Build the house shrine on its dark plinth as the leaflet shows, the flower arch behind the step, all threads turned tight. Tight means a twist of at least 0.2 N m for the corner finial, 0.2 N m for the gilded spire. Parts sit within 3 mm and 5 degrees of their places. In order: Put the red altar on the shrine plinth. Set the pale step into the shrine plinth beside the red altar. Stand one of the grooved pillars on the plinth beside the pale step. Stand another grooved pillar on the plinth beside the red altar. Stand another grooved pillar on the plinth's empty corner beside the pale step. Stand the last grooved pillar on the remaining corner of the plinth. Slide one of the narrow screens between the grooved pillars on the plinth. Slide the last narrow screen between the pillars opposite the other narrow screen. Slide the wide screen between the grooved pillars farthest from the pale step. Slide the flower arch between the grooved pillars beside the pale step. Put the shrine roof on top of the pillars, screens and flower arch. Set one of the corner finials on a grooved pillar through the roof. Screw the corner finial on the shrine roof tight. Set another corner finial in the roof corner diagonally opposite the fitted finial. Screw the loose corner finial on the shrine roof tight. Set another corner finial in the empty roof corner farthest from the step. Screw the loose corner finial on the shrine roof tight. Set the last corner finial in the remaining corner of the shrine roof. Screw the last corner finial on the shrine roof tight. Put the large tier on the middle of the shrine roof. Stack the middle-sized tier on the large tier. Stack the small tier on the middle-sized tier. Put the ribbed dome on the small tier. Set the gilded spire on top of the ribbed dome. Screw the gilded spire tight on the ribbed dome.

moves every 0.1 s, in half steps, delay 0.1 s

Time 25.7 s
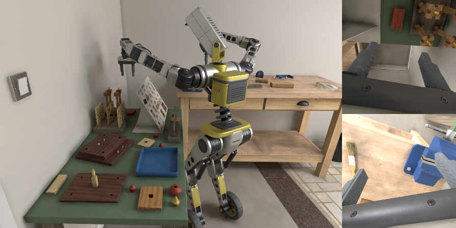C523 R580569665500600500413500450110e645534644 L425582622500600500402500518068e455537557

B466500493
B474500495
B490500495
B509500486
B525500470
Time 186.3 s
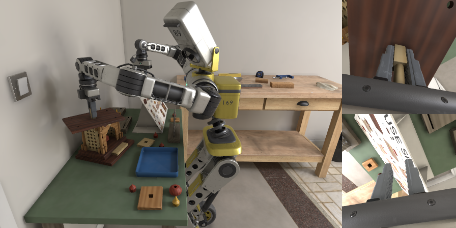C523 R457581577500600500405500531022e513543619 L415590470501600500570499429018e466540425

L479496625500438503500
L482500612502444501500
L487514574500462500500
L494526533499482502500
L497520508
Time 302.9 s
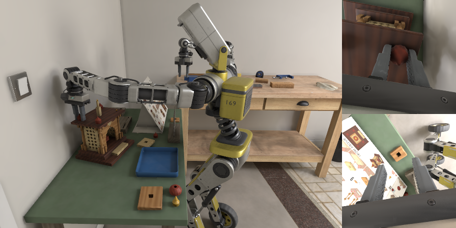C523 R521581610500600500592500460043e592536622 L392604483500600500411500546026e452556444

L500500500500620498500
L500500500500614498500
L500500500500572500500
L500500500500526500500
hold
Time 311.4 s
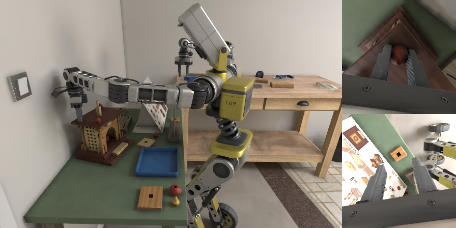C523 R521581610500600500592500460043e592536622 L392604483500600500485500599026e452557444

hold
hold
L500500500500450500510
L500500500500400500508
L500500500500380500500
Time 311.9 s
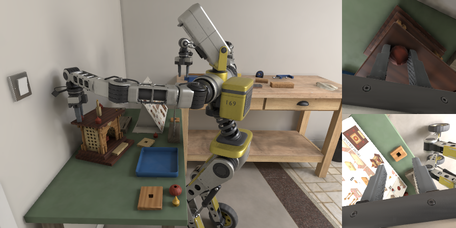C523 R521581610500600500592500460043e592536622 L392604483500600500477500597036e452557444

L500500500500380500500
L500500500500380500500
L500500500500380500500
L500500500500380500500e502492498
L500500500500396500487
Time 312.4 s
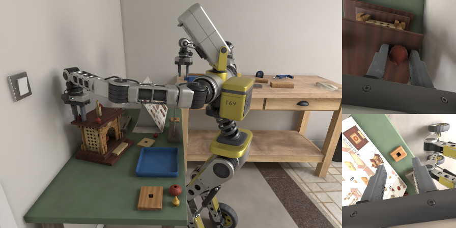C523 R521581610500600500592500460043e592536622 L392604483500600500402500522034e452557444

L500498500500478500500
L500500500500568500500
L500500500500612500500
L500500500500620500492
L500500500500620500500
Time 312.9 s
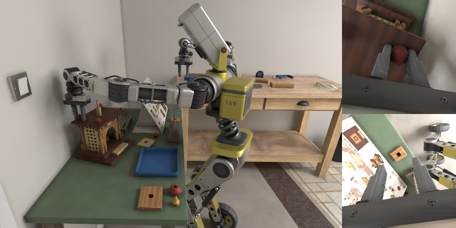C523 R521581610500600500592500460043e592536622 L392604483500600500403500525026e452556444

L500500500500620500500
L502500500500622500500
L502500500500614500500
L502500500500572500500
hold
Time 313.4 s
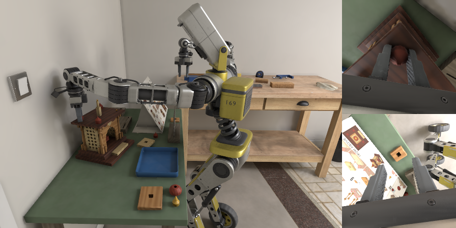C523 R521581610500600500592500460043e592536622 L392604483500600501485499599026e452557443

hold
hold
L500500500498502498510
L500500500498502498508
L500500500500500500500
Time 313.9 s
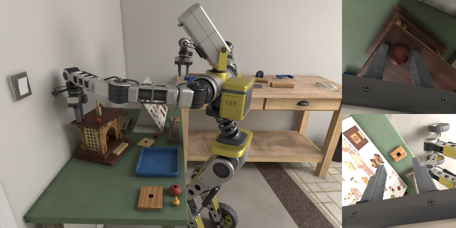C523 R521581610500600500592500460043e592536622 L392604483500600500490500600034e452557444

hold
L500500500500474500500
L500498500500426500500
L500500500500392502500
L500500500500380502500e500490498
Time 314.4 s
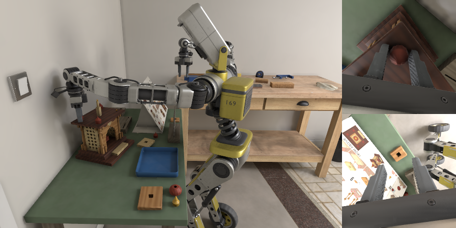C523 R521581610500600500592500460043e592536622 L392604483500600500446500584034e452557444

L500500500500380500500
L500498500500380500500
L500500500500406500487
L500500500500454500500
L500500500500488500500
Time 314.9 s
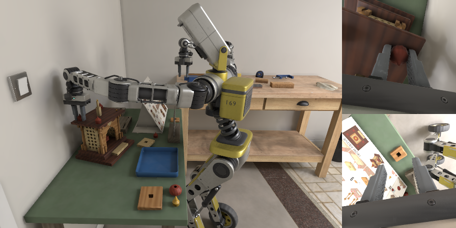C523 R521581610500600500592500460043e592536622 L392604483500600500401500514026e452556444

hold
L500500500500526500493
L500500500500574500500
L500500500500610500500
L500500500500620500500
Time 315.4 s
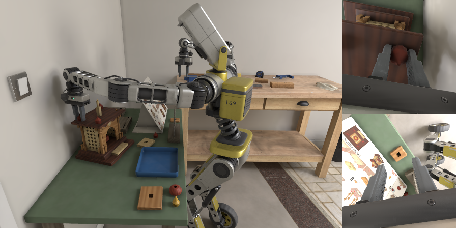C523 R521581610500600500592500460043e592536622 L392604483500600500411500546026e452556444

L500500500500622500500
L500500500500622498490
L500500500500596498493
L500500500500550500500
L500500500500516500490
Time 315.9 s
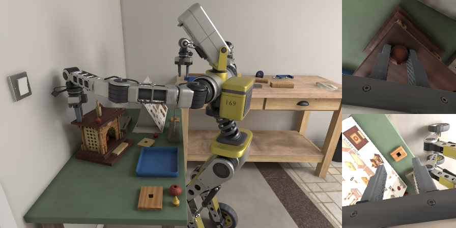C523 R521581610500600500592500460043e592536622 L392604483500600500489500599026e452557444

hold
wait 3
L500500500500500500510
L500500500500500500508
hold
hold
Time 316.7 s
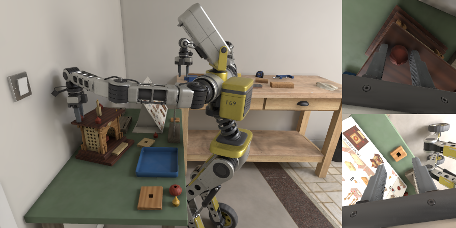C523 R521581610500600500592500460043e592536622 L392604483500600500490500599034e452557444

L500500500500474500500
L500500500500426500500
L500500500500392502500
L500500500500382502500
L500500500500380500500e504492496
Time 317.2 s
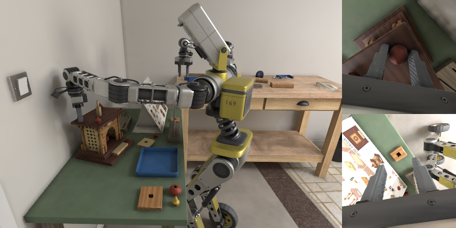C523 R521581610500600500592500460043e592536622 L392604483500600500437500578034e452557444

L500500500500380500500
L500500500500406500487
L500500500500454500500
L500500500500486500500
hold
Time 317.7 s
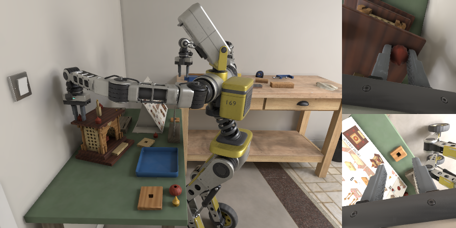C523 R521581610500600500592500460043e592536622 L392604483500600500401500513026e452556444

L500500500500528500492
L500500500500576500500
L500500500500610500500
L500500500500620500500
L500500500500622500500
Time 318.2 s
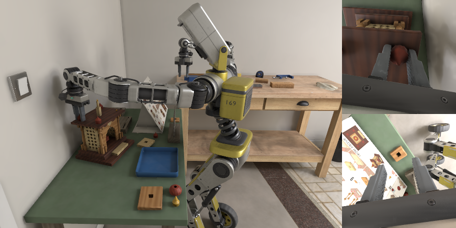C523 R521581610500600500592500460043e592536622 L392604483500600500417500556026e452556444

L500500500500624500500
L500500500500596500500
L500500500500548500500
hold
hold
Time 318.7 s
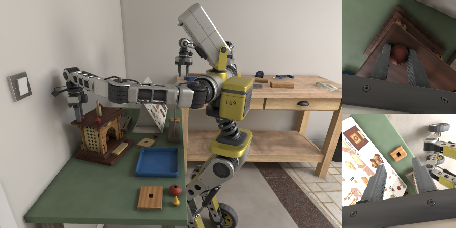C523 R521581610500600500592500460043e592536622 L392604483500600500489500599026e452557444

L500500500500502500516
hold
hold
hold
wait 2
L500484500
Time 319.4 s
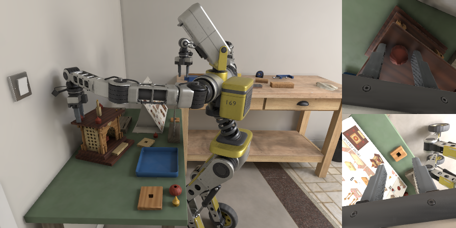C523 R521581610500600500592500460043e592536622 L392604483500600500490500599042e452557444

L502460500
L508426505500502500500
L517400510500506500500
L540396524500516500500
L566410539500526498504
